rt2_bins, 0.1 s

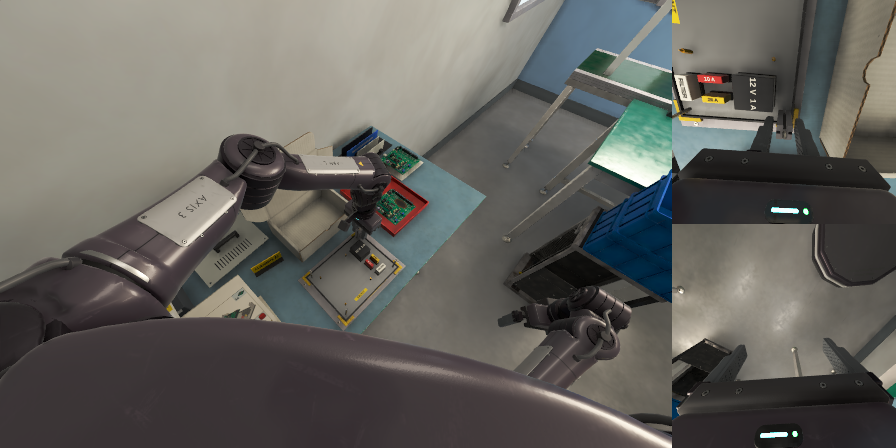R 318 -469 48, 0 0 -100, 0 100 0, 110. L 534 3 44, 0 0 -100, 60 80 0, 30. Base. Head 10 58. Camera 124 10 741, 52 9 -85, 17 -99 0

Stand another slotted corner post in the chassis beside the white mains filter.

0 128 128 128 128 128 128 0 128 128 131 128 128 128 186 128 128 128 128 128
